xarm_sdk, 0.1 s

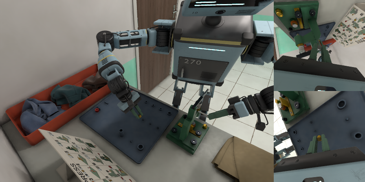R 469 -267 94, -3 46 -89, 83 -48 -28, 15. L 484 58 217, 9 -79 -61, 81 -30 50, 14. Base. Camera 961 -68 701, -71 -29 -64, -34 94 -5
right.set_servo_cartesian([468.7, -266.9, 93.9, -162.7, -21.9, 53.7])
right.set_gripper_position(115)
left.set_servo_cartesian([484.2, 57.9, 217.1, 140.7, 37.9, 43.1])
left.set_gripper_position(109)
base.move(0.0, 0.0, 0.0)

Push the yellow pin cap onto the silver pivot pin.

right.set_servo_cartesian([462.0, -230.3, 112.9, -152.0, -29.5, 43.0])
right.set_gripper_position(0)
left.set_servo_cartesian([482.7, 55.7, 216.1, 140.6, 37.9, 42.6])
left.set_gripper_position(0)
base.move(-0.1, 0.0, 0.0)
